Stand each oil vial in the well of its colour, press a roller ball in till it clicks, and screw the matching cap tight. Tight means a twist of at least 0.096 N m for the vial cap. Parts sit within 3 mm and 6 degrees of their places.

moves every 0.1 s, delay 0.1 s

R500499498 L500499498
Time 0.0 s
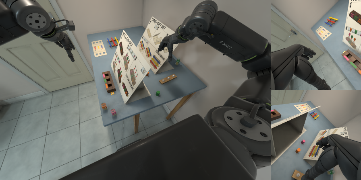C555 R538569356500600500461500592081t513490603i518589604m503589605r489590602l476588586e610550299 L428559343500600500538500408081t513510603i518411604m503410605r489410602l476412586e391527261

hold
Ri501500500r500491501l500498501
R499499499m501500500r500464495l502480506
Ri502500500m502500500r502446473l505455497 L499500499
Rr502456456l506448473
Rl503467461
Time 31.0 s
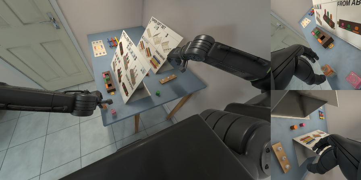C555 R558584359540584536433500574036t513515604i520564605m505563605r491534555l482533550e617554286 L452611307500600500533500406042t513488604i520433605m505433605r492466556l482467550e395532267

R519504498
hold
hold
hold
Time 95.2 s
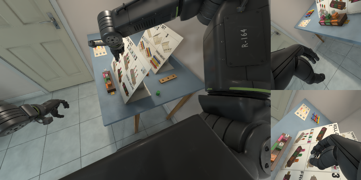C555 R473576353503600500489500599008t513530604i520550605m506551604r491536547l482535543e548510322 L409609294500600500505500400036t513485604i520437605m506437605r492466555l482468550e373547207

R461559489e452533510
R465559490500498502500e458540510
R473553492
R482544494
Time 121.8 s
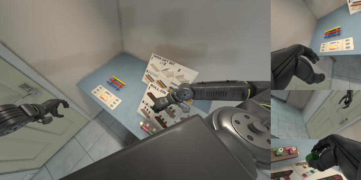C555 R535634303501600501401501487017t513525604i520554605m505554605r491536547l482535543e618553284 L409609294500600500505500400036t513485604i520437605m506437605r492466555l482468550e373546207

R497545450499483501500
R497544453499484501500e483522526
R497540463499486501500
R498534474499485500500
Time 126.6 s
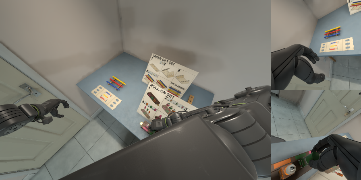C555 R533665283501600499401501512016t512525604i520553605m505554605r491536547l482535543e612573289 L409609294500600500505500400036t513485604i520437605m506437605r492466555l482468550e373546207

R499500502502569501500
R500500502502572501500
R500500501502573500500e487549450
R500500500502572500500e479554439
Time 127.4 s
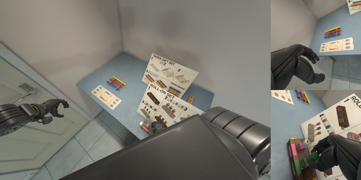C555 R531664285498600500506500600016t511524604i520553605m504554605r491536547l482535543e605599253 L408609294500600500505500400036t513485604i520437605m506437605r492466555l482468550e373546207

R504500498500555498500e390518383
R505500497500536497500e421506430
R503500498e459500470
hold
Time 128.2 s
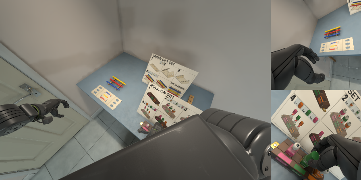C555 R533665284500600500560499580016t514525604i520554605m504553605r491536547l482535543e572607212 L408609294500600500505500400036t513485604i520437605m506437605r492466555l482468550e373546208

hold
Rt500509498i499494499m500496499
Rt500501500i500499500m500499500e495499496
Rt501500500i500501500m500501500e491498493
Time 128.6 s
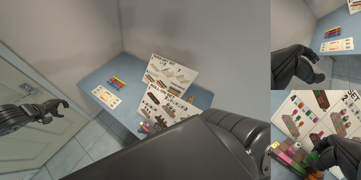C555 R533665284501600500560499580017t514524604i520554605m504554605r491536547l482535543e572607212 L409609294500600500505500400036t513485604i520437605m506437605r492466555l482468550e373546208

Rt501499500i500502500m500502500e489497491
R501500500500491500500t501499500i500502500m500503500
R501500500500471500500t500498500i500503500m500503500
R501500500500451500500t499495500i500505500m500506500r500499502l500500501
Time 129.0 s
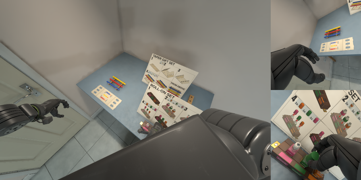C555 R533665284501600500556499583021t514523605i520557606m504556605r491536547l482535543e570607210 L409609294500600500505500400036t513485604i520437605m506437605r492466555l482468550e374546208

R502500500500439501500t499495500m501505500r500499505l500498504e590475551
R502500499499434501500t499496500r500500504l500499503
R502500499499433501500t499498500r500500502l501498504e585464585
R501500499499432501500r500500502l500500502
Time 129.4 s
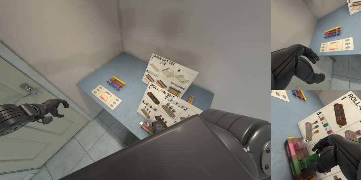C555 R532664285501600501494499600031t513518605i520561606m505562605r491535551l481534546e594600223 L409609294500600500505500400036t513485604i520437605m506437605r492466555l482468550e373546208

R500500499499432501500
R500500499499432501500l500500501
R501500499499433500500r500500502l501500501
R502499499499435500500
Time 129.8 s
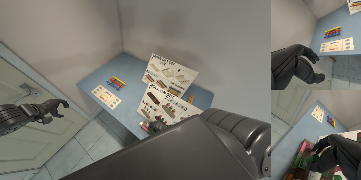C555 R531665284500600501427500568032t513517605i520561606m505562605r491535553l481534548e613587253 L408609294500600500505500400036t513485604i520437605m506437605r492466555l482468550e373546207

R504499500499440500500l501500501
R505499501499445500500e492473565
R505498502500448501500r500499501
R504498501500449501500l500499501
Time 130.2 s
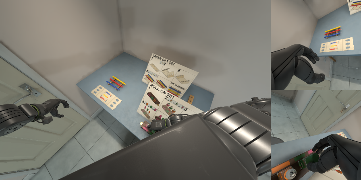C555 R532665283501600500400501507032t513517605i520561606m505562605r491535554l482533549e614577280 L408609294500600500505500400036t513485604i520437605m506437605r492466555l482468550e373546207

R502499501500447501500
R501499500499443500500
R499498499498437500500
R499497498498434501500
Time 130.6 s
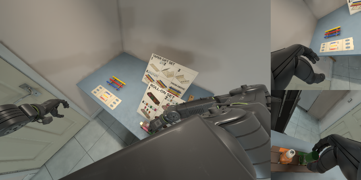C555 R533665284501600502414502449032t513517605i520561606m505562605r491534555l482532550e610574293 L409609294500600500505500400036t513485604i520437605m506437605r492466555l482468550e373546207

R499498498498432501500
R500498498498432500500
R500499499499432499500e459524529
R500499499500432499500e452516537
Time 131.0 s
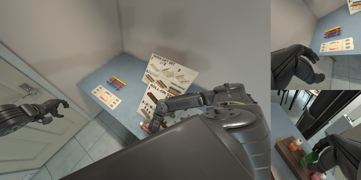C555 R533665283499600500472500404032t513517605i520561606m505562605r491534555l482532550e601582300 L409609294500600500505500400036t513485604i520437605m506437605r492466555l482468550e373546207

R500499500500432499500e443505545
R501499501500432499500e434493551
R502499502500438498500e432486548
R503499502500457498500
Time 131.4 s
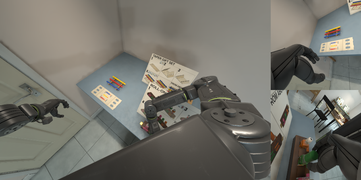C555 R532665283498600500545500411032t513517605i520561606m505562605r491534555l482532550e585585313 L409609294500600500505500400036t513485604i520437605m506437605r492466555l482468550e373546207

hold
hold
hold
hold
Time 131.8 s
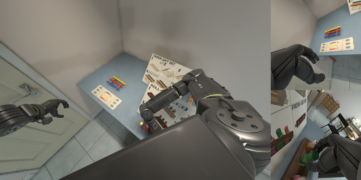C555 R533665283500600499568499427032t513517605i520561606m505562605r491534555l482532550e573582321 L409609294500600500505500400036t513485604i520437605m506437605r492466555l482468550e374546207

hold
hold
R500500500t500504500i500495500m500496500e496496504
Rt500510500i500490500m500491500e494494505
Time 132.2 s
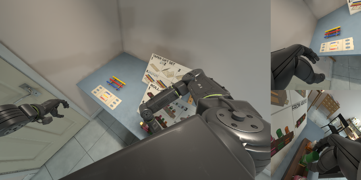C555 R533665284500600499568499427032t513517605i520561606m505562605r491534555l482532550e572582321 L409609294500600500505500400036t513485604i520437605m506437605r492466555l482468550e373546207

Rt500512500i500488500m500488500
Rt500504499i500497499m500498499e494494505
Rt501509497i499496498m500498498r500500498l500501499
R500500500501503501500t502517494i499494497m500496497l501500498
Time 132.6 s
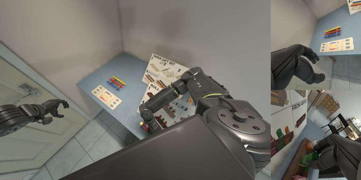C555 R533665284500600499568499427019t513523605i520554606m505555605r491534555l482532550e571581322 L409609294500600500505500400036t513485604i520437605m506437605r492466555l482468550e373546207

R501500499501521500500t502517494i499492497m500493497r500500497
R501499499501541500500t501516495i499490497m500492497l501500498
R501500499500558500500i498490497r500500498l501500498
R501500499500564500500r500500498
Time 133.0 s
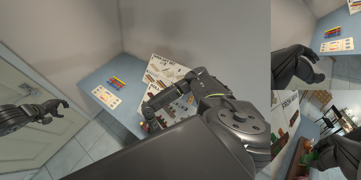C555 R533665283500600500547500412017t513525604i521554605m506555605r491534552l482533547e575579321 L409609294500600500505500400036t513485604i520437605m506437605r492466555l482468550e374546207

R501500500500567501500t502516495r500500498l500500498
R501499500500567501500
R500499500500568501500t503516495r500500498l500500498
R500500500500568500500
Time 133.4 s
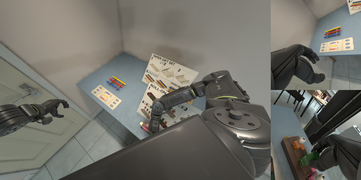C555 R532665283501600500475500403017t512525604i520554605m506555605r492533550l482533545e591577312 L409609294500600500505500400036t513485604i520437605m506437605r492466555l482468550e373546207

R500500500500568500500
R501500500501567501500r500501498l500501499
R500499499501561501500
R500499498500555502500
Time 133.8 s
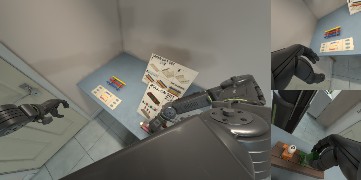C555 R533665284502600501415502447017t513525604i520554605m506554604r492534548l482533544e604572302 L409609294500600500505500400036t513485604i520437605m506437605r492466555l482468550e373546207

R499499498500550502500
R500499498500549502500
R500499499501549501500
R500500500501553501500
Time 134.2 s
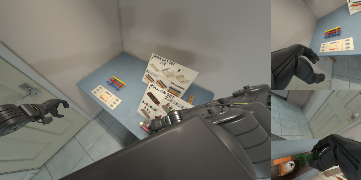C555 R532665284501600499400502501017t513525604i520554605m506554604r492534548l482534544e611573291 L408609294500600500505500400036t513485604i520437605m506437605r492466555l482468550e373546207

R499500501502559501500
R499499501502564501500
R500499501502567501500
R500499501502568500500e488544445
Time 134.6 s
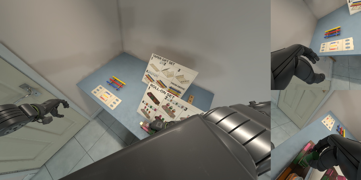C555 R532665284501600498421501561016t513525604i520554605m505554604r492534548l482534544e614579278 L408609294500600500505500400036t513485604i520437605m506437605r492466555l482468550e373546207

R500500500502569500500
R499499500502569500500e467553420
R499499499501568500500e450553395
R500499500501568499500e426548376
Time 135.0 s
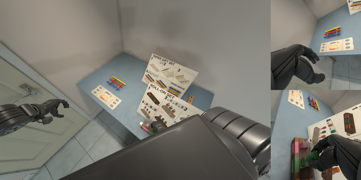C555 R532665285499600499485500599017t512525604i520553605m505554604r492534548l482534544e609594259 L408609294500600500505500400036t513485604i520437605m506437605r492466555l482468550e373546207

R502500499500568499500e394537369
R503500498500558498500t505518494i499493498r500501499l500501499e392521393
R503500498500538498500
hold
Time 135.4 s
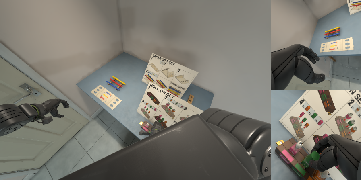C555 R532665285498600500552501585017t512525604i520553605m505554604r492535547l482534543e583607221 L408609294500600500505500400036t513485604i520437605m506437605r492466555l482468550e373546208

hold
R503500500
hold
Rt503517494i498491497m499494498r500501500
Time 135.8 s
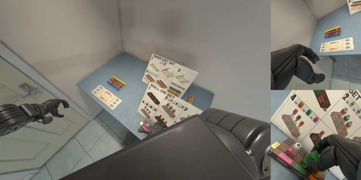C555 R533665284500600500560500580016t513525604i520554605m505554604r492535547l482535543e573608213 L409609294500600500505500400036t513485604i520437605m506437605r492466555l482468550e373546208

Rt503514496i498492498
Rt501506498i499497499m500498499e494500496
Rt500499500i501500500m501500500r500499500e491499493
Rt500499500i501501500m501501500e488498491
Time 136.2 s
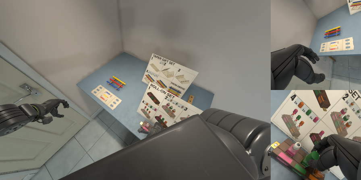C555 R533665284500600500560500580018t514524604i520555605m505554604r492536547l482535543e573607213 L409609294500600500505500400036t513485604i520437605m506437605r492466555l482468550e373546208

R501500500500499500500t500498500i500502500m500502500
R501500500500483500500t500498500i500502500m500503500
R501500500500462500500t500496500i500505500m500505500
R501500500500445500500t500495500i500505500m500505500r500499503l501498502e578478536
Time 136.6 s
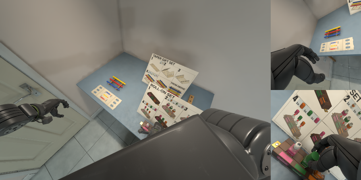C555 R533665285500600500553500585023t513522604i521557606m505557605r492535547l482535543e572607211 L409609294500600500505500400036t513485604i520437605m506437605r492466555l482468550e374546208

R502500499500436500500t499496500l500499504e589471557
R502500499500433500500r500499506
R501500499499433501500m500501501l500500502
R500500499499433501500i499500500l500500503e563458597
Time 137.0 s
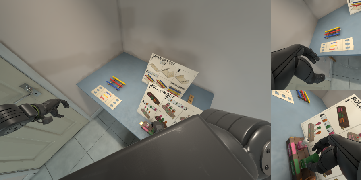C555 R532665285501600501486499599031t513517604i521562606m505561605r492533552l482534546e597599226 L408609294500600500505500400036t513485604i520437605m506437605r492466555l482468550e373546208

R500499499499433501500r500500502
R501499499499432500500
R502500499499432500500r500500502l501499502
R503500500499436500500
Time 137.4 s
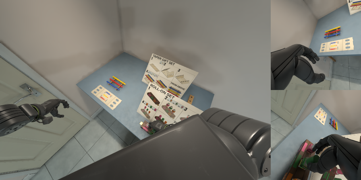C555 R531665284500600501422500562032t513517604i520562606m505562606r492533554l482533549e614587256 L408609294500600500505500400036t513485604i520437605m506437605r492466555l482468550e373546208

R505499500499442500500e495470573
R505498501499447500500e490476559
R504498501499448501500e487483549
R503499502499448501500e484491542
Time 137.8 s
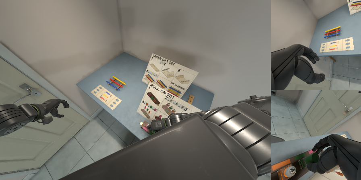C555 R532666283501600500400501501032t513517604i520562606m505562606r492533556l482532550e614577282 L408609294500600500505500400036t513485604i520437605m506437605r492466555l482468550e373546207

R501499501499444501500
R500498500499439501500
R499497498498434501500
R499497498498432501500
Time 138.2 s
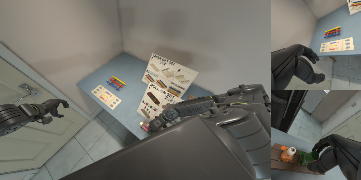C555 R533665284501600501419502442032t513517604i520562606m505562606r492533556l482532550e609575294 L409609294500600500505500400036t513485604i520437605m506437605r492466555l482468550e373546207

R499498498498432500500
R500499499499432500500e460524529
R500499499499432500500e455518534
R500499500500432500500e447508542
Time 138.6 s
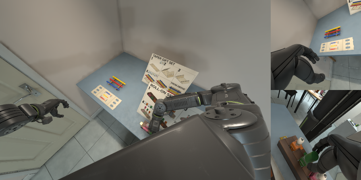C555 R532665283499600500481500402032t513517604i520562606m505562606r492533556l482532550e599583301 L409609294500600500505500400036t513485604i520437605m506437605r492466555l482468550e373546207

R500499500500432499500e438497549
R501499501501433499500e429487552
R502499502501447498500e439485541
R503499503501468498500
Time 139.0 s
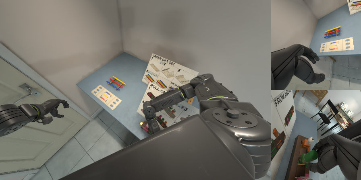C555 R532665283498600500553501415032t513517604i520562606m505562606r492533556l482532550e581584315 L409609294500600500505500400036t513485604i520437605m506437605r492466555l482468550e373546207

hold
hold
hold
hold
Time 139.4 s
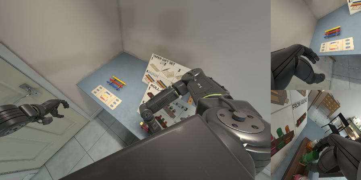C555 R533665284500600500568500427032t513517604i520562606m505562606r492533556l482532550e572582321 L409609294500600500505500400036t513485604i520437605m506437605r492466555l482468550e373546207

hold
Rt500501500i500498500m500498500e497497503
Rt500506500i500493500m500493500
Rt500511500i500488500m500487500e493495505
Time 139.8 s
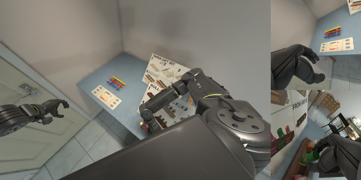C555 R533665284500600500568500427030t513518604i520561606m505561606r492533556l482532550e571581321 L409609294500600500505500400036t513485604i520437605m506437605r492466555l482468550e373546207

Rt500511500i500491500
Rt500504500i500496499m500497499
R502500499500503500500t501509497i499496498m500497497r500501499l500500499e500496502
R501500499500520500500t502519493i499492496m499492495r500500498l500500498
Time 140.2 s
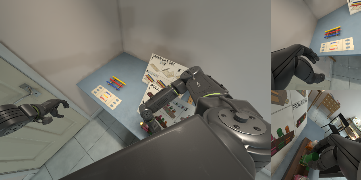C555 R533665284500600500568500427019t512522605i520553606m505554606r492533556l482532550e570580323 L409609294500600500505500400036t513485604i520437605m506437605r492466555l482468550e373546207

R501500499500541500500t503526490i498488496m499488495r500500497
R501500499500557500500t503524491m499488495l501500498
R501500499500565500500i498487496m500487495r500500498l501500498
R501500500500567500500m500487494r500500498
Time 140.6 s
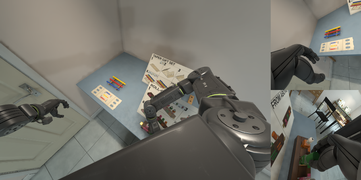C555 R533665283501600500531500405016t512525604i520553605m505554605r492533553l483532548e578578320 L409609294500600500505500400036t513485604i520437605m506437605r492466555l482468550e374546207

R501500500500568501500r500500498l500500498
R501500500500567501500
R501500500500567501500t504523491r500500498l500500498
R501500500501567500500
